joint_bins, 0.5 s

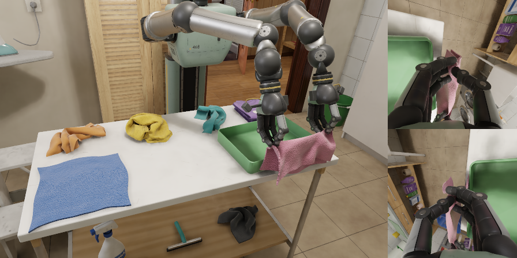R joints 110 1 -124 46 -61 19 -40, 796 -88 925, 41 0 -91, -91 -1 -41, 0, tips 0 -4 142, 23 -3 141, 0 14 147, -23 6 145. L joints 110 4 -123 47 -61 18 -40, 799 110 926, 41 -1 -91, 91 2 41, 2, tips 0 7 142, 23 -1 143, 0 -13 146, -23 -7 145. Torso joints 603. Base. Camera 1324 -604 1374, -78 36 -51, 41 91 3

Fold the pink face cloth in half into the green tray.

135 156 146 192 120 103 152 0 128 128 128 128 128 128 128 128 128 128 128 128 135 156 144 192 119 103 152 0 128 128 128 128 128 128 128 128 128 128 128 128 128 128 128 128
